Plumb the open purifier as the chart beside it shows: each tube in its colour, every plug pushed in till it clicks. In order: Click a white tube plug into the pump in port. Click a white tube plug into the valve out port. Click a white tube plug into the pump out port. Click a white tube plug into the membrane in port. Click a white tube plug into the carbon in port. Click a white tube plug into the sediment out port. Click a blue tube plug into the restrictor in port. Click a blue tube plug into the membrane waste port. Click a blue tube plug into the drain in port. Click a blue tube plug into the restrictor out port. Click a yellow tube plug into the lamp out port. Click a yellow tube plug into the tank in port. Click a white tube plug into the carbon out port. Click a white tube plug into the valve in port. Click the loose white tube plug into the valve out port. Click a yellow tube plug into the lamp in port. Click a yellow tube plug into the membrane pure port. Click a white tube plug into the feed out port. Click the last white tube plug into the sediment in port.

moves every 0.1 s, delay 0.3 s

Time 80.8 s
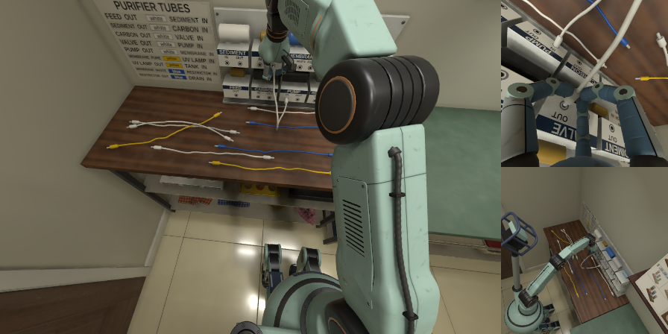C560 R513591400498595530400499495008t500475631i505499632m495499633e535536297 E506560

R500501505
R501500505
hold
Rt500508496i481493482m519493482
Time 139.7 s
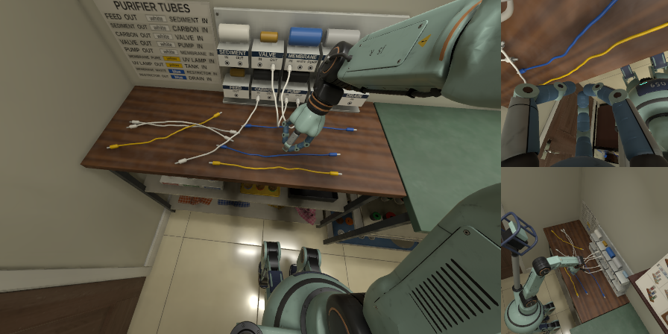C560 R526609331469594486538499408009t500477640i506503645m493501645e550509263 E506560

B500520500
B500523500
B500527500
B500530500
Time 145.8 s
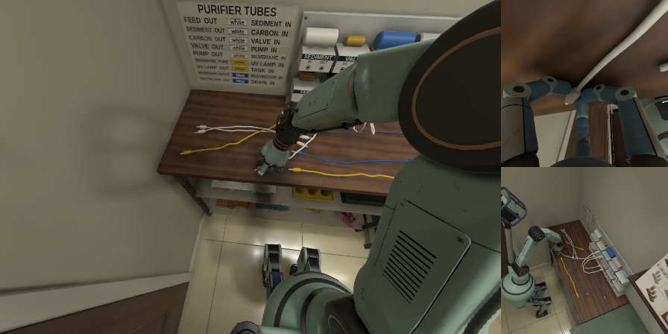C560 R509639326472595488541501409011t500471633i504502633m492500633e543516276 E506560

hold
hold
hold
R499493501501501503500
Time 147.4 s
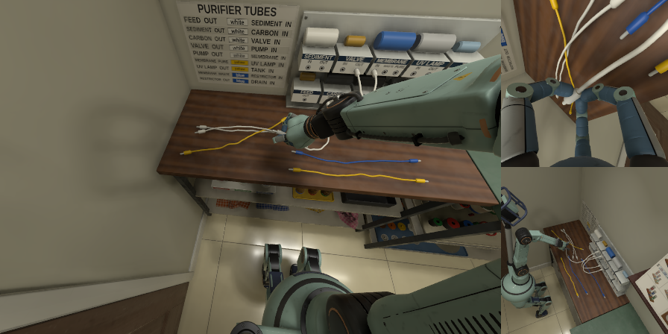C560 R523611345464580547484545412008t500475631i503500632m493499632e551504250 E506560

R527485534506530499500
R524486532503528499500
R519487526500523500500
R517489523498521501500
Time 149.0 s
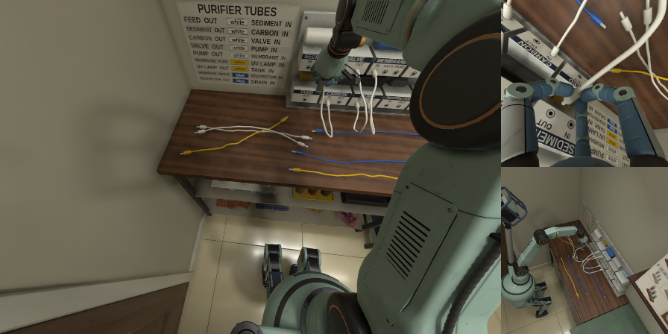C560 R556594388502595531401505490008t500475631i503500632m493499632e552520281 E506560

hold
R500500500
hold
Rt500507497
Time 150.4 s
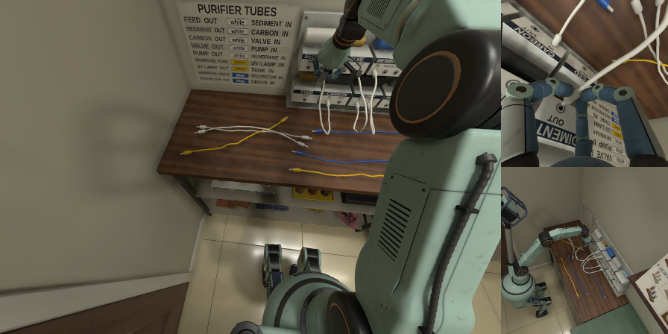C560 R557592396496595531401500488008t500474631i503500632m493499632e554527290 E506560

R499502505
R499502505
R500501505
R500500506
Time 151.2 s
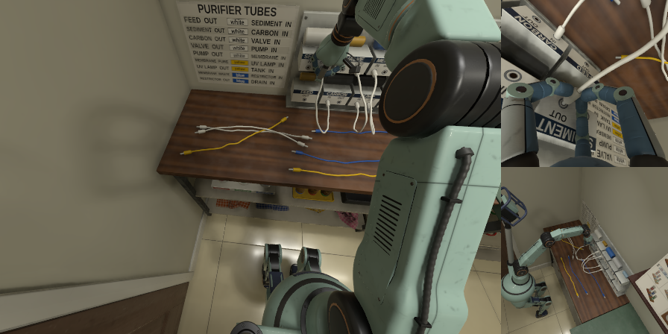C560 R557592400496595531401500486008t500474631i503500632m494499632e554531294 E506560

R500500501500500500500
Rt500512493
hold
hold
hold
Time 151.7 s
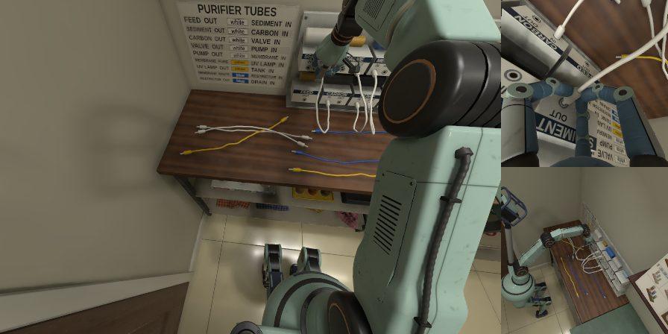C560 R556592400496595531401500486008t500475631i503500632m494499632e554531293 E506560

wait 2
R499499502501498499500
R498498503503497499500
R497497504503496500500
R497497505503496500500
R498499505504495499500
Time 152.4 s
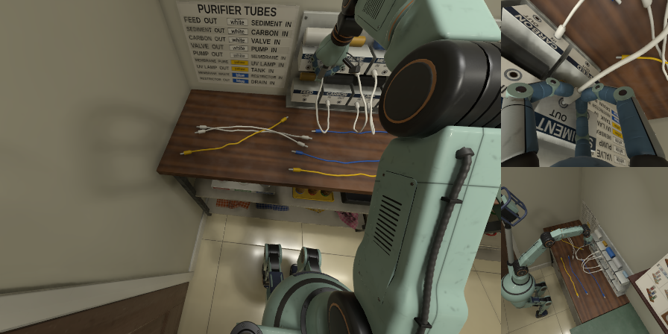C560 R556592400496595532401501485008t500475631i503500632m493499632e554531293 E506560

R498499505506494499500i479490477
R498499507507493498500
R498499508507492498500
R497499509505494499500
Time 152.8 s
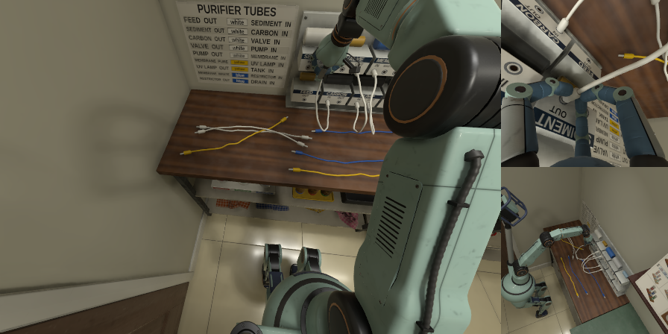C560 R556592401494593537402502480008t500474632i503499632m493498632e554529292 E506560

R497499510
R497499512
R497500510
R497499510
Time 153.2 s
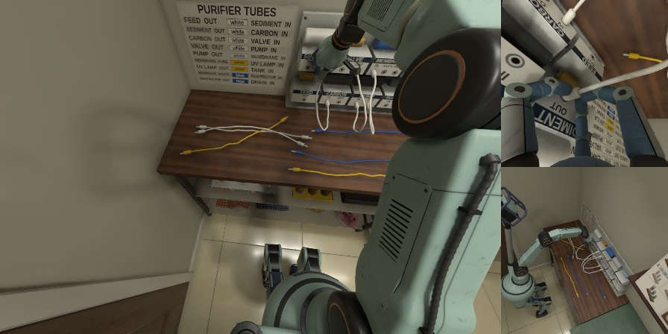C560 R556592402493590543404505473009t500472632i503499632m493498631e554527290 E506560

hold
R497500507
R497500505
R496500504
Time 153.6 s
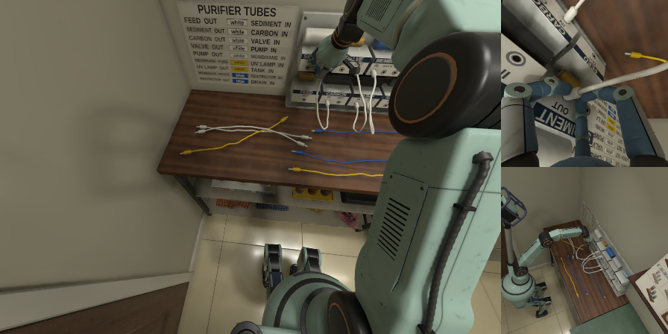C560 R556592404493590543404505473009t500472632i504499632m494498631e554528291 E506560

hold
R497499504i478491478
hold
hold
Rt500503507i492499501m511500500
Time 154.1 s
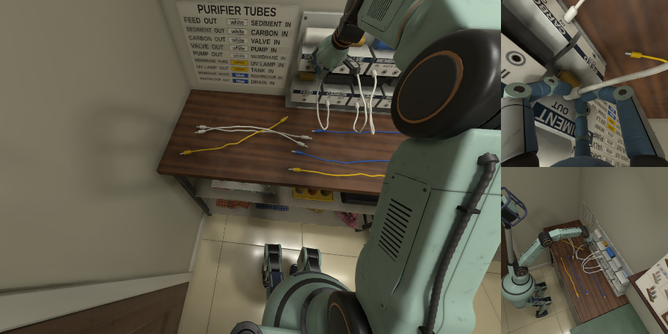C560 R556592403493590543404505473010t500472632i504499632m494497631e554527290 E506560

Rt500505508
R496501504t500507508i492499501m510500500
Rt500511504i494499501m507501501
Rt500513498i495499501m506501501
Rt500513495i496499502m505501502
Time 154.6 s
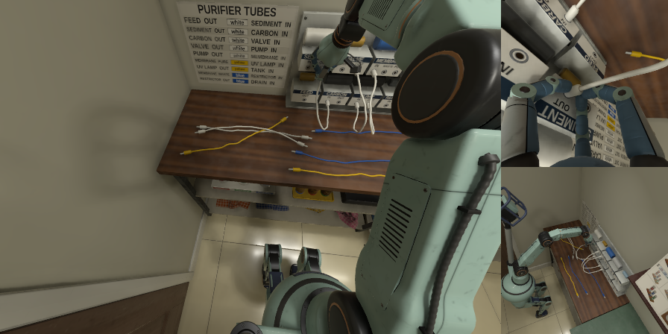C560 R556590403493590544404506473011t500471640i505501637m495498636e554527290 E506560

Ri497499502m504502502
Ri498499502m503502503
hold
hold
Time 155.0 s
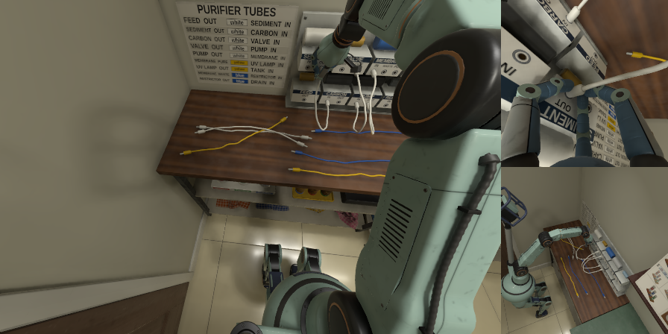C560 R556591403493590544404506473010t500474642i506504643m494501642e554527290 E506560

hold
Rm502500499
R494497499
R493486491
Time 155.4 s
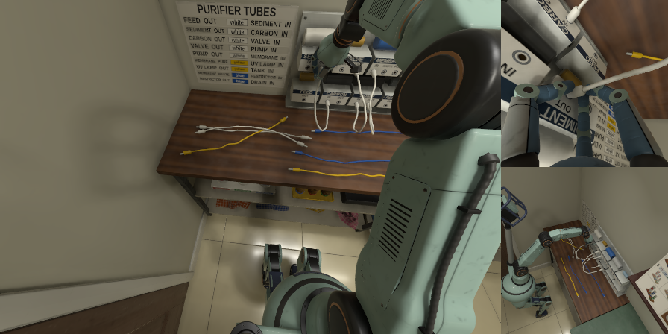C560 R556591403493590544404506473010t500475641i507504646m494502645e554527290 E506560

R492477482500501500500
R493471472500502500500
R496474466499506501500
R499480460499513502500
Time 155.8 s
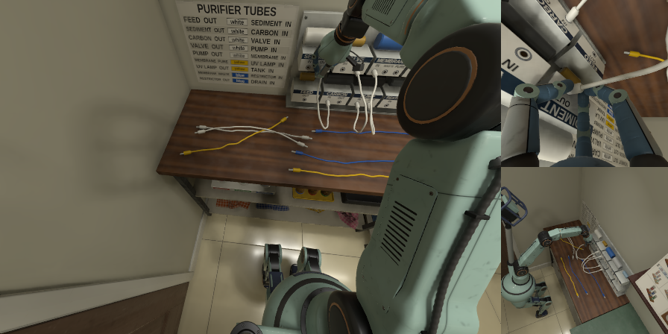C560 R556587400493590543404506473009t500476641i506504646m494501645e554525287 E506560

R501493459499521502500
R503507463498527502500
R505517468497531502500
R506521471497531502500
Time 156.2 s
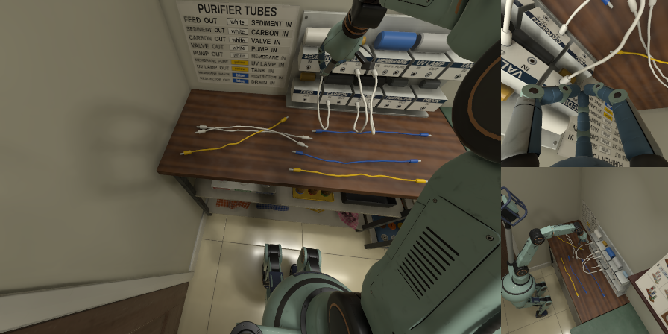C560 R555577385498590544401504487004t500485638i506504646m494501645e553514273 E506560

R507522470498532502500
R507522469498533502500
R508522468498534502500
R508522469498533503500
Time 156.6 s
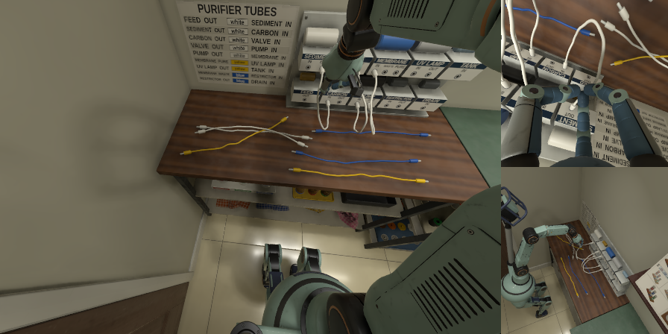C560 R558585371513591539405501531004t500485638i506504646m494501645e551509262 E506560

R508522469498533503500
R509522468498533503500
R509522468498533502500
R510523466498533502500
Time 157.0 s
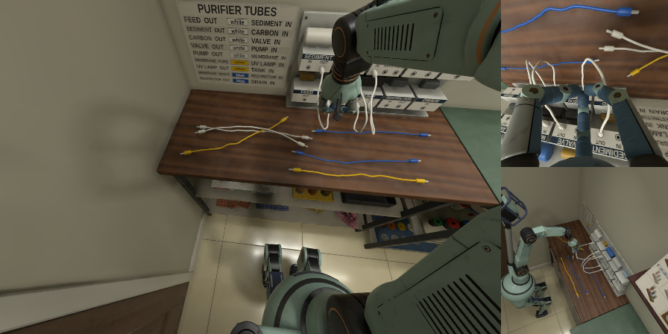C560 R562594357526593527431498573004t500485638i506504646m494501645e550507258 E506560

R509522466498533503500
R509521467498533503500
R507517474498525502500
R504509487499513501500
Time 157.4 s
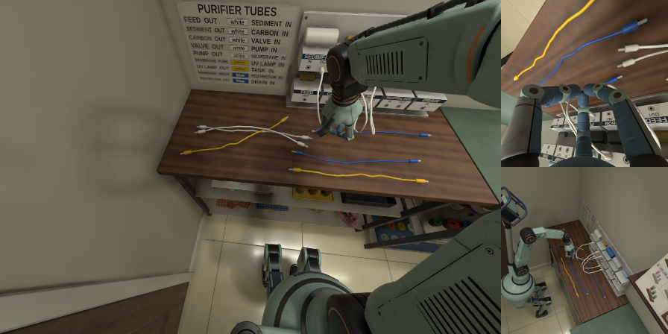C560 R566604342532594510474499596004t500485638i506504646m494501645e550507258 E506560

hold
hold
hold
hold
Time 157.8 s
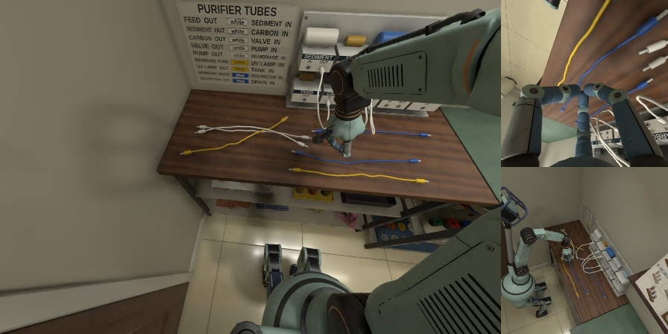C560 R569610333531595499504500600004t500485638i506504646m494501645e551507258 E506560

hold
R501500500
hold
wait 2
B500499500
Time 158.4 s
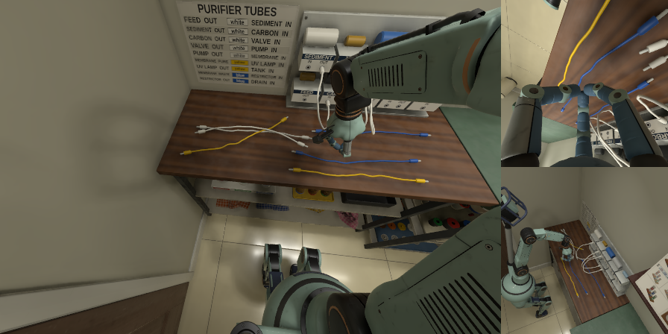C560 R569610333531595499504500600004t500485638i506504646m494501645e551507258 E506560

B500495500
B500489500
B500483500
B499478501
B499474501
B500471500
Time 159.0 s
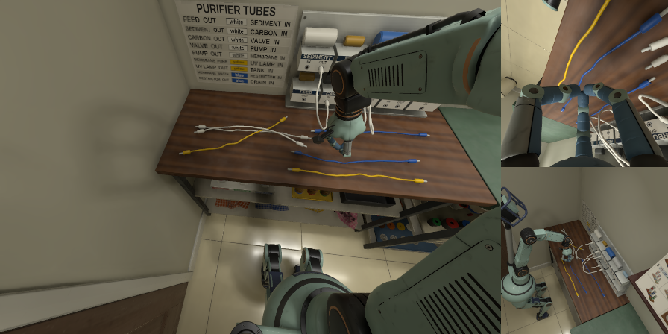C560 R569610333531595499503500600004t500485638i506504646m494501645e551507258 E506560

B500468500
B500465501
B499463501
B499463501
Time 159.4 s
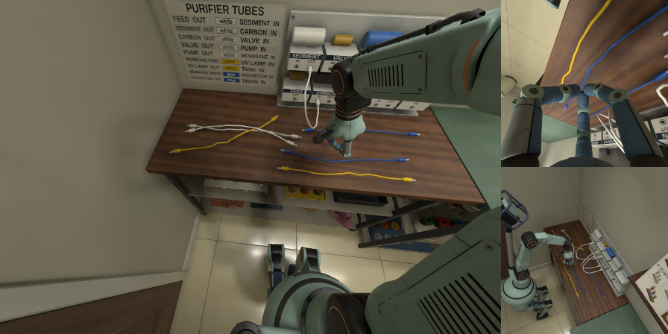C560 R569610333531595499503500600004t500485638i506504646m494501645e551507259 E506560

B500465500
B500466500
B500469501
B499472501
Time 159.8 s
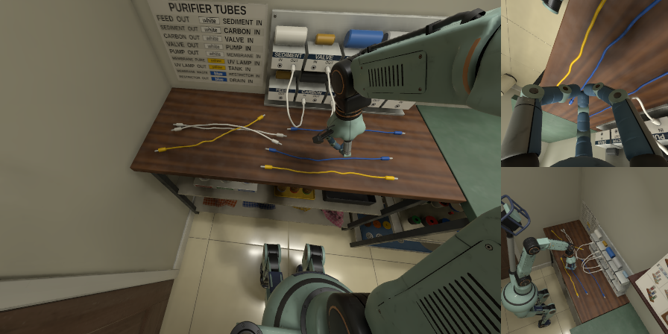C560 R569610333531595499503500600004t500485638i506504646m494501645e551507258 E506560

B499476500
B500480500
B500485501
B500491500
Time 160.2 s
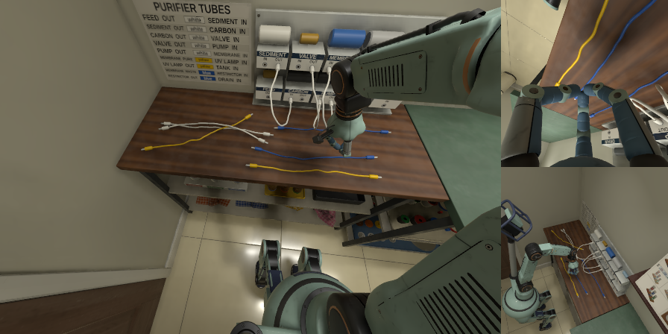C560 R569610333531595499503500600004t500485638i506504646m494501645e551507258 E506560

hold
hold
hold
R517499511
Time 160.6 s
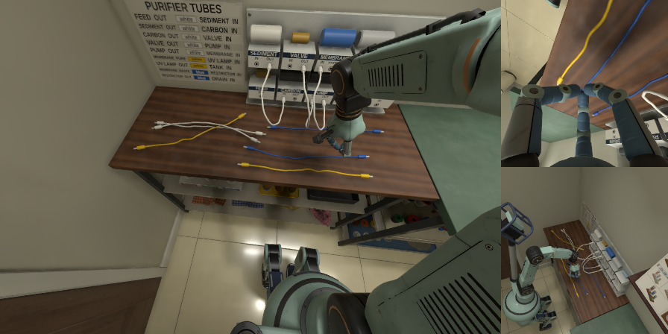C560 R569610333531595499503500600004t500485638i506504646m494501645e551507258 E506560

R535497522
R543499527500501500500
R540503524500501499500
R531513516
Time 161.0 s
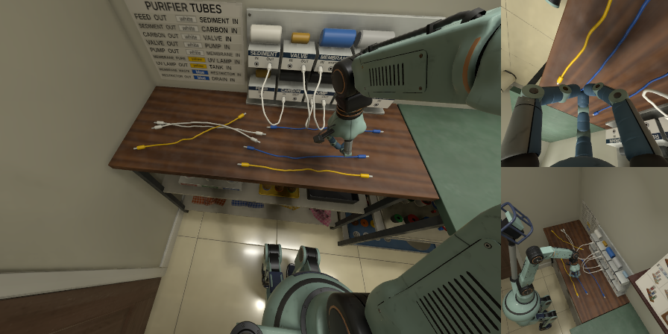C560 R571610335531595499503500600004t500485638i507504646m494501645e552508260 E506560

R522521508
R512516503501500499500
hold
hold
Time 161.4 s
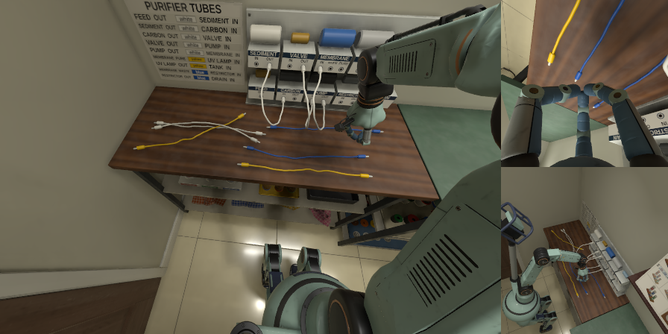C560 R587612345531595498505501600004t500485638i507504646m494501645e556512269 E506560

hold
Rt500496504
Rt500480509
Rt500479508
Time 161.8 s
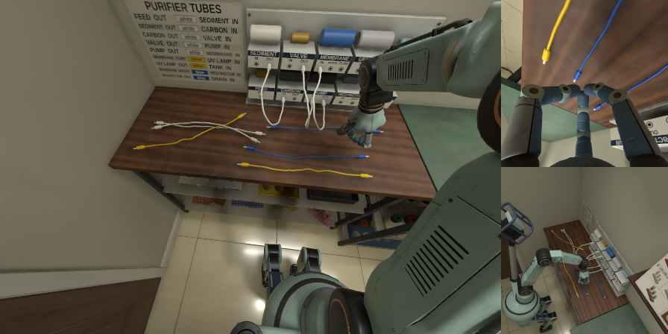C560 R591616345532595498505500600004t500485638i507504646m494501645e557514272 E506560

hold
hold
Rt500498500
hold
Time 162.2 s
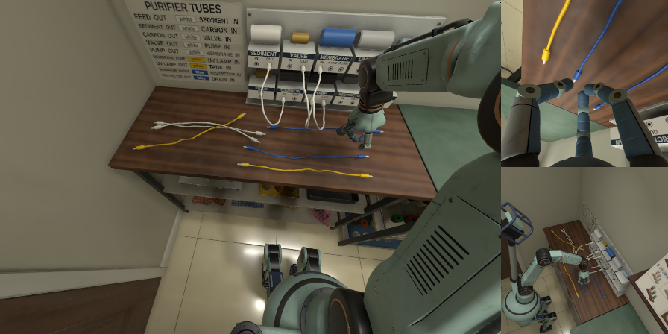C560 R591616345532595499505500600014t500469646i507504646m494501645e557514272 E506560

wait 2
R513513501500496500500
R524525502500492501500
R524529502500494501500
R516527501500497500500
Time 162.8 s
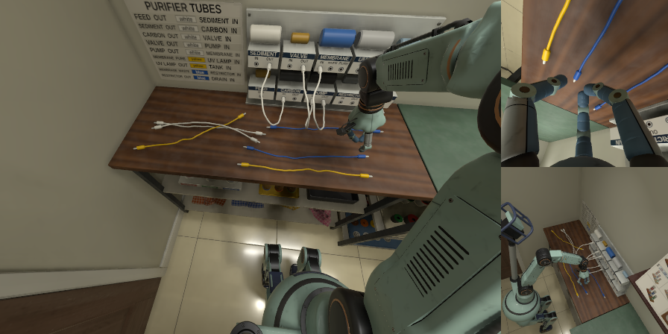C560 R590616345532595499505500600018t500462647i507504646m494501645e557514272 E506560

R507517500
hold
hold
hold
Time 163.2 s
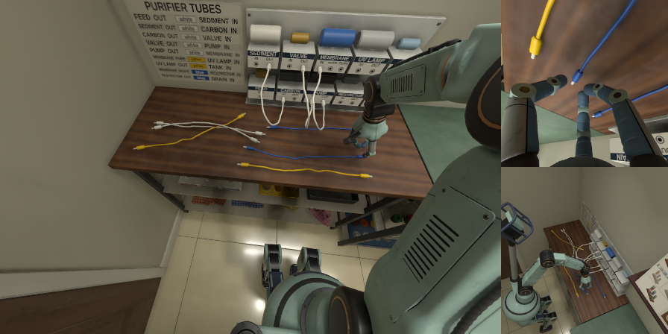C560 R599627346531595501497500600018t500462647i507504646m494501645e561518277 E506560

R504511500t500498495i497498490m503501490
R507521500t500499494i497498487m503501487
R506522500i497499489
R503517500t500503495
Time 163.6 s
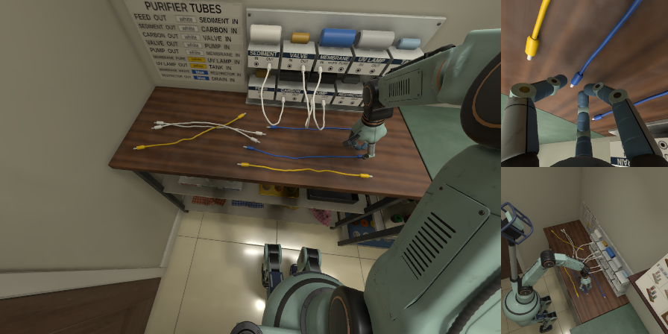C560 R600628346531595501496500600018t500462647i507504646m494501645e561518278 E506560

R501514500t500504495
R500511500m503501499
R500509500t500503495
R500508501t500505497i498499498m502501499
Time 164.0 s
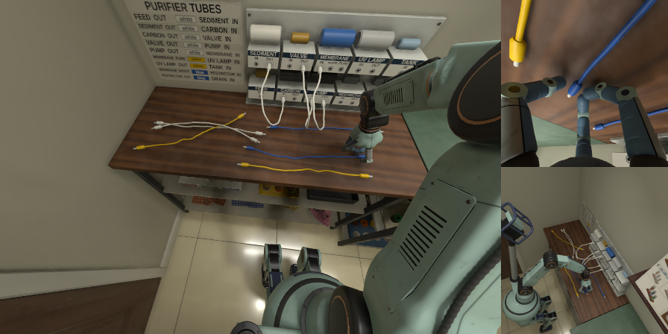C560 R602637346531595501496500600018t500462640i506503635m494501634e563521282 E506560

R500507501t500506498i498499499m503501499
R501507500500501499500t500504499
R501506500
hold
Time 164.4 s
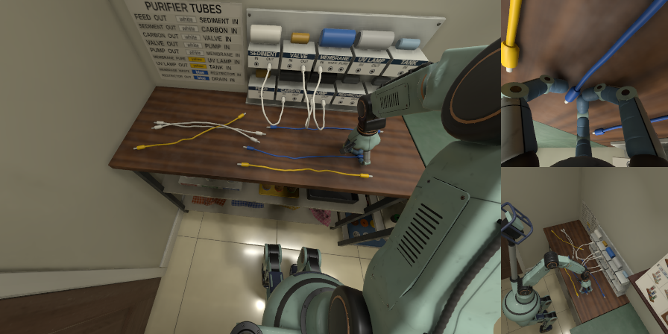C560 R602639347531595501496500600014t500468633i505502633m493501633e564523283 E506560

hold
Rt500497501m502503500
Rt500503499i491496493m511498493
Rt500511495i483492484m518494485
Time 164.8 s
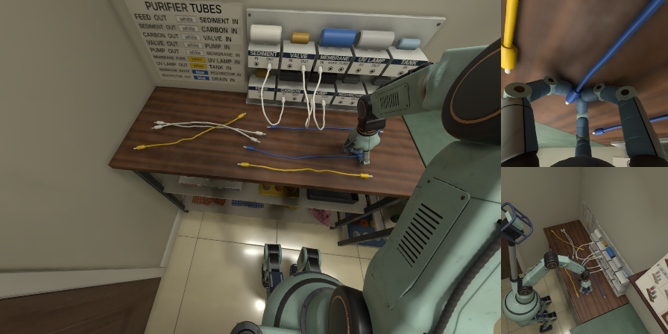C560 R602639347531595502497499600011t500471633i504501633m493500633e564522283 E506560

Rt500516492i478489477m523491478
hold
Rt500511495
Rt500510496
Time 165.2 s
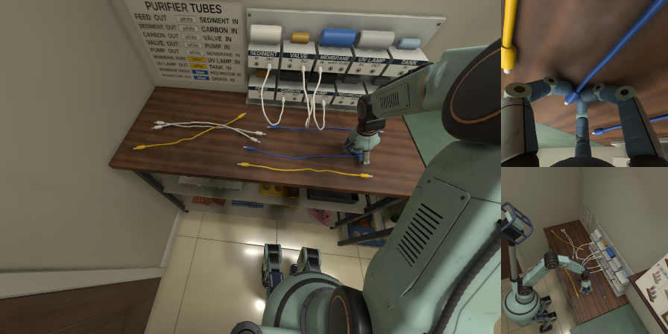C560 R602639347531595502497499600009t500473632i504500632m493499632e564522283 E506560

R501503499499499499500
R500491501499495499500
R498477505499489499500
R493474510500480499500t500509496i481491480m522492481
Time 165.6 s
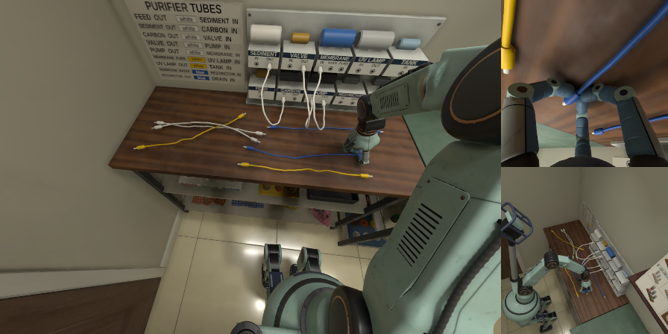C560 R602639347531595502497499600007t500476631i503500632m493499631e564522283 E506560

R489481515500472499500t500505498i484493486m518495486
R489489517499469500500t500506498i483493485m519494485
R490491519500467500500t500508497i481492482m520493483
R490494519500468500500t500510495i480491479m522492480
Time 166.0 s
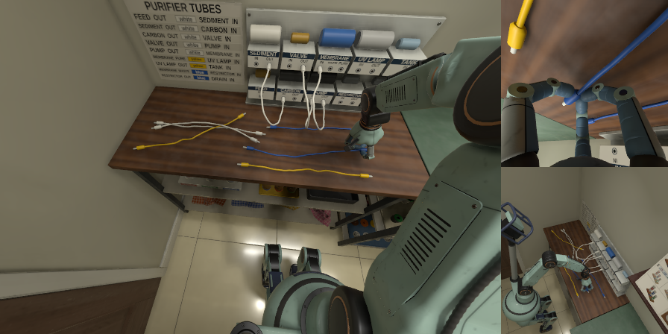C560 R600632349531595507480500598007t500476631i503500632m493499632e562519279 E506560

R490497519500468500500t500511494i479490477m523491478
R490499520500469500500
R491500520501470500500i479490478
R492500519501471500500
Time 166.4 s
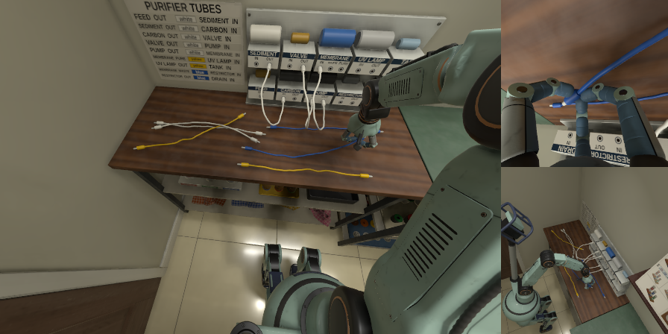C560 R595628357525595520437500578007t500475631i504500632m493499632e561518277 E506560

R493501520500471500500
R493501523500470500500t500507497i482492483m520494484
R494502527500470500500t500505498i484493485m518495486
R498502535501475500500t500507497i482492483m520493484
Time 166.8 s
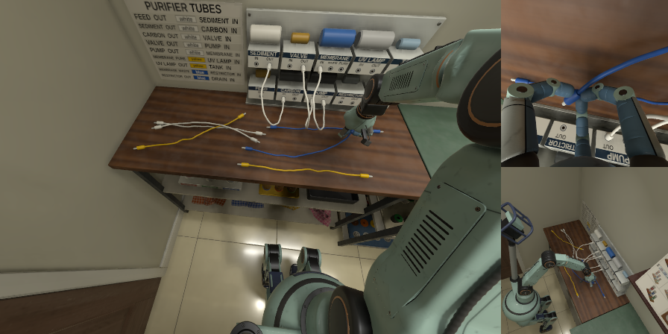C560 R591628366514595529409501542007t500476631i503500632m493499632e562519279 E506560

R501502542501480500500t500507497i483493484m519494485
R503502540500487500500
R504502532500494500500t500508496i481492481m521493482
R502501518t500510495i479491479m522492480
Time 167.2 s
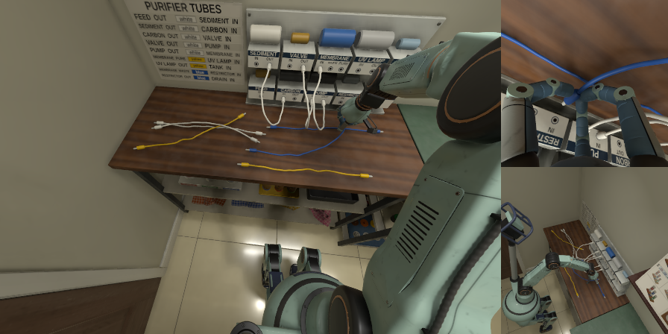C560 R588628378502595532400501502008t500475631i504500632m494499632e565526286 E506560

Ri480491480
R500499500t500508496i482492482m520493483
R500499500501500500500t500506498i484493485m518495486
R500500500
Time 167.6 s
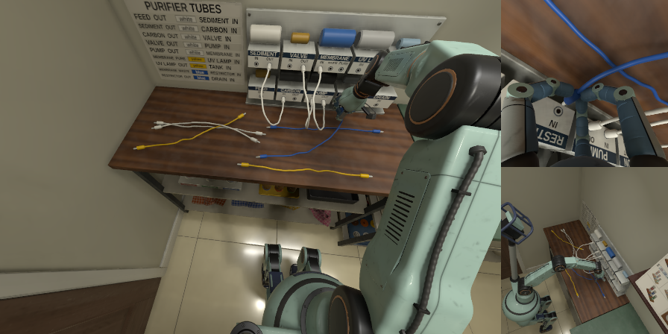C560 R589629392498595531400501490007t500475631i504499632m494499632e568536295 E506560

hold
hold
hold
R500499501
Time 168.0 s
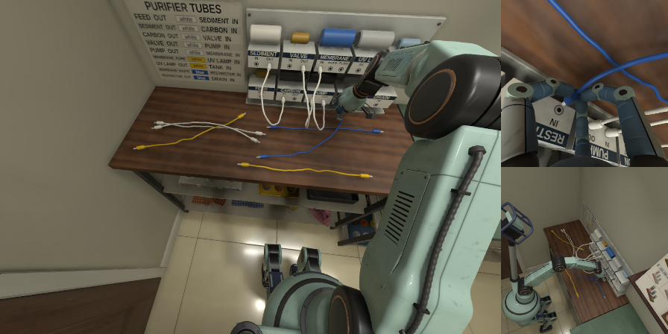C560 R589629392498595532400501490008t500475631i504499632m494499632e568535295 E506560

R501497502
R501496503
R501496503
R501496504501500500500
R500498504
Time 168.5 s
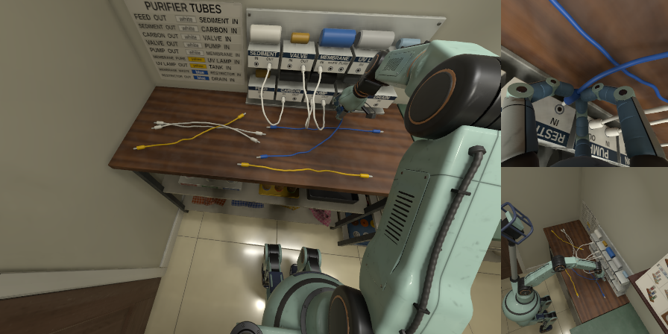C560 R589628392498595532400501490008t500475631i504499632m494499632e568536295 E506560

R499500504
R498502505
R499502506
R500501506
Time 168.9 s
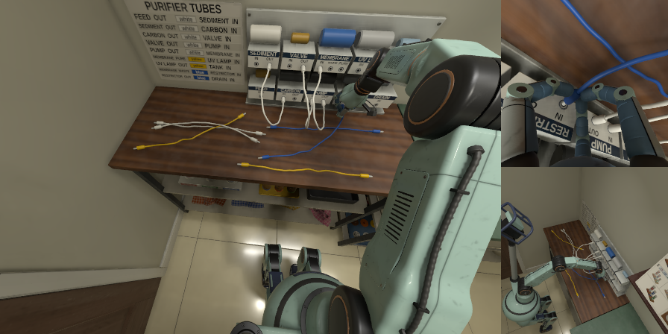C560 R589627394498594533400501490008t500475631i504499632m494499632e568536296 E506560

R500500506
Rt500507497i483493484m519494485
R501500504t500509496i481492481m520493482
Rt500511495i479491479m522492480
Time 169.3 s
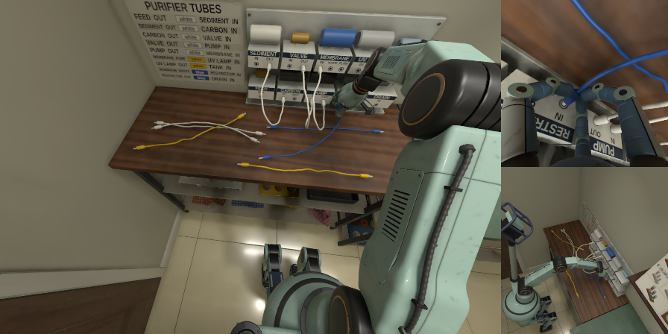C560 R589628396498594533400501490008t500475631i504499632m494499632e568538297 E506560

Rt500511494i478490477m523492478
hold
R499500503501499500500
R498500503502497501500
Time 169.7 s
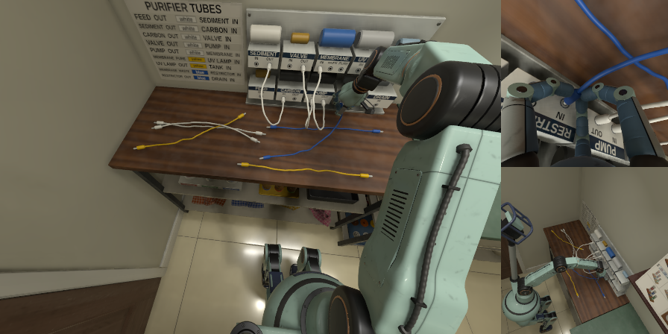C560 R589627397498594533400501491007t500475631i504499632m494499632e568539298 E506560

R498499503
R497498503501498500500
R497499504503496499500
R498499505505494499500
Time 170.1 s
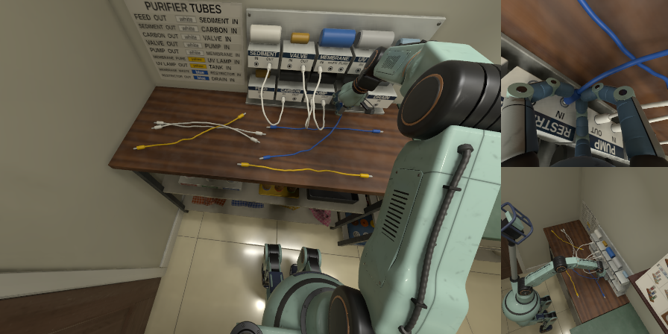C560 R589627397497594534401500489007t500475631i504499632m494499632e568538297 E506560

R498499506507493498500t500512494i479491478
R498499508508492498500
R498499509506493498500
R498499511
